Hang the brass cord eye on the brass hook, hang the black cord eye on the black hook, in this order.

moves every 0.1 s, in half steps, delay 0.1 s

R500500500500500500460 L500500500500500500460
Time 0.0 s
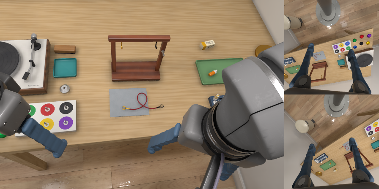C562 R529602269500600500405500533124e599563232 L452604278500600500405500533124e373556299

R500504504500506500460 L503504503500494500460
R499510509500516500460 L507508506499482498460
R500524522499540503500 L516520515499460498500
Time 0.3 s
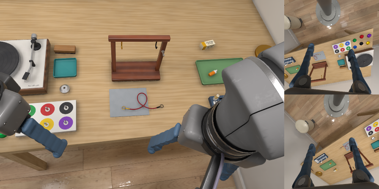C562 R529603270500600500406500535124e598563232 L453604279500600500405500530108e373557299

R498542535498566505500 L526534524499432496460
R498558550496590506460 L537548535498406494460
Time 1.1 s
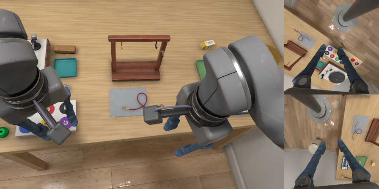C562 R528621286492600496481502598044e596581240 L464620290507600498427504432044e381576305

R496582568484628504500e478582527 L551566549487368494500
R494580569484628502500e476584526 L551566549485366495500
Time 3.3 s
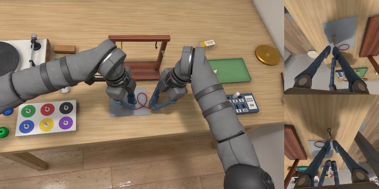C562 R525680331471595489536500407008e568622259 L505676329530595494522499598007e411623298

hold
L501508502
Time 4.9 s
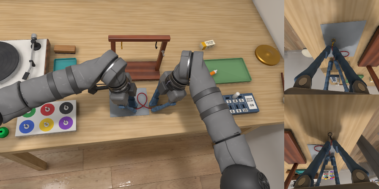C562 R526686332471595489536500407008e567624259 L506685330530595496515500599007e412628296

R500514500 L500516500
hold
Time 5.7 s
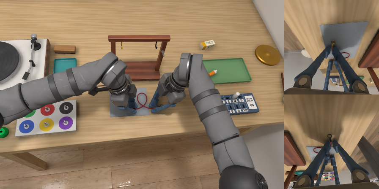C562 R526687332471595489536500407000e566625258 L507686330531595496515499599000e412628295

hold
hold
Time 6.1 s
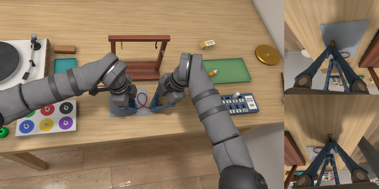C562 R526687332471595489536500407000e566625258 L507686330531595496515499599000e412628295

R500508500
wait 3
R500504500 L498506501
R500498500 L498500501
R501484502504496499500 L498486501502502499500
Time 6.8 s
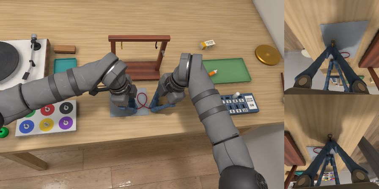C562 R526687332471595489536500407000e566625258 L507686330531595496515499599000e412628295

R501466502508490499500 L499470503506508500500
R499440509520478497500 L498446505516520498500
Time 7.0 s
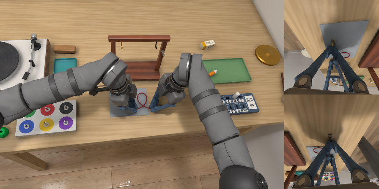C562 R526687332471595490536501407000e567624258 L507686330531595496515499599000e411628296

R499422515532464494500 L495428510529534498500
R497408527545450489500 L486418520540552498500
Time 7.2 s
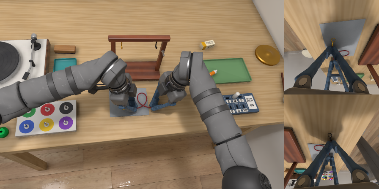C562 R526682333473596493542505409000e570622257 L507682330531595499521495598000e410625297

R494400536555438486500 L481414529549564501500
R495410538549440483500 L480424531548562501500
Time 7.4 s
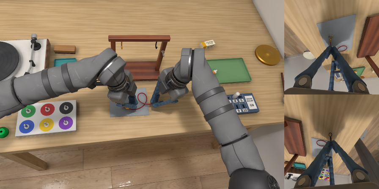C562 R526673336477597505558517420000e573620256 L505673333532594507538480590000e406621299

R497442527534458487500 L484450521533542502500
hold
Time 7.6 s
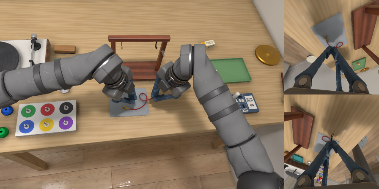C562 R525666338480597513570523432000e575617256 L504668335533593514551470580000e403618301

R500492506
hold
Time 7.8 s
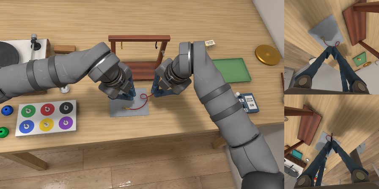C562 R525666339481597515572524435000e576616256 L503667335533593515554468578000e402617301

hold
R500500500
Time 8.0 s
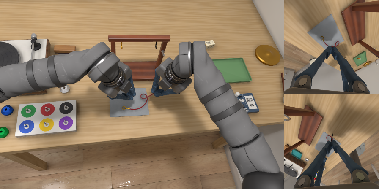C562 R525665339481597515573524436000e576616256 L503667335533593515554468578000e402617301

hold
hold
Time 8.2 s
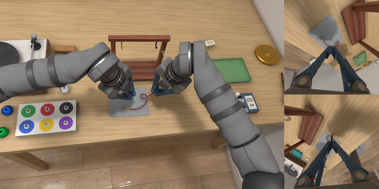C562 R525665339481597515572524436000e576616256 L503667335533593515554468578000e402617301

hold
L503504497493492498509
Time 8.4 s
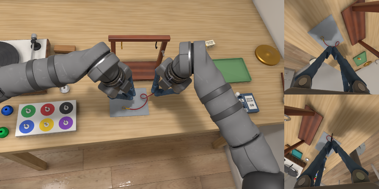C562 R525665339481597515572524436000e576616256 L503667335533593515554468578000e402617301

L505512492484480497500
L511524483467458498500
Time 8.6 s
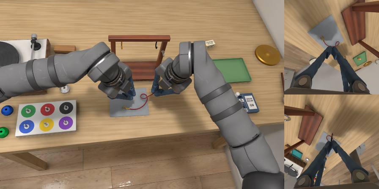C562 R525665339481597515572524436000e576616256 L503667335533593514552469579000e403617301

L517536477455440500500
L519544476451436501500
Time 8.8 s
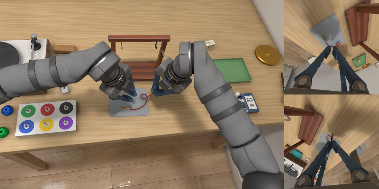C562 R525665339481597515572524435000e576616256 L504669334533594509543476587008e405619300

L518550478456442502500
L511548485468460501500
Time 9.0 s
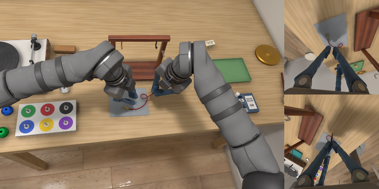C562 R525665339481597515572524435000e576616256 L506673332531595502526489596008e409622299

L505540490
L502526495492490501500
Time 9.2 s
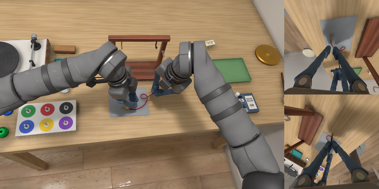C562 R525665339481597515572524435000e576616256 L507677331531595497515498599008e411624298

L499514498
L500506500
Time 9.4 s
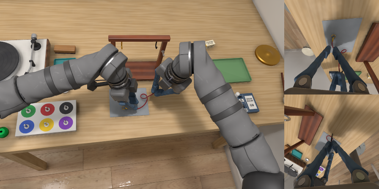C562 R525665339481597515572524435000e576616256 L507679330531595496513500599008e411624297

hold
hold
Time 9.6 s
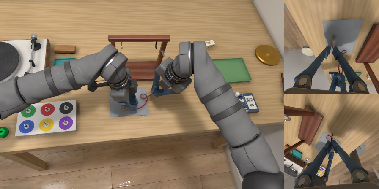C562 R525665339481597515572524435000e576616256 L507679330531595496513500599008e411624297

hold
hold
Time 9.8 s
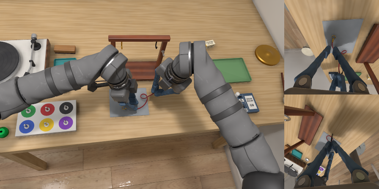C562 R525665339481597515572524435000e576616256 L507679330531595496513500599008e411624297

hold
hold
L500512500500502500500
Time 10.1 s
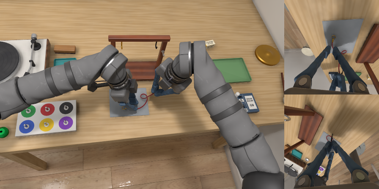C562 R525665339481597515572524435000e576616256 L507679330531595496513500599008e411625297

L499522498500504500500
L499534498500506500500
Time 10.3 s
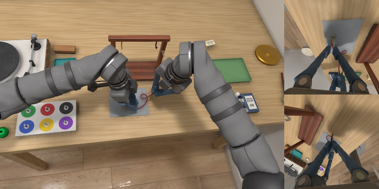C562 R525665339481597515572524435000e576616256 L507680330530595496513500599008e412625297

L499536498
L500534500
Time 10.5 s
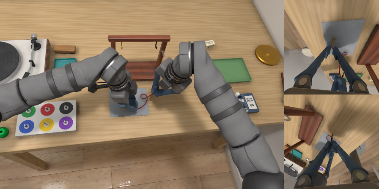C562 R525665339481597515572524435000e576616256 L507683330530595495515500599008e412626296

L502528499
L500520500
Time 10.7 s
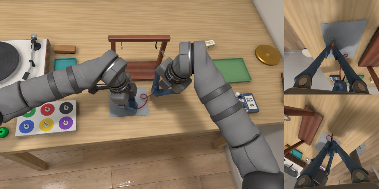C562 R525665339481597515572524435000e576616256 L507686330530595495515500599008e412627296

L500516500
hold
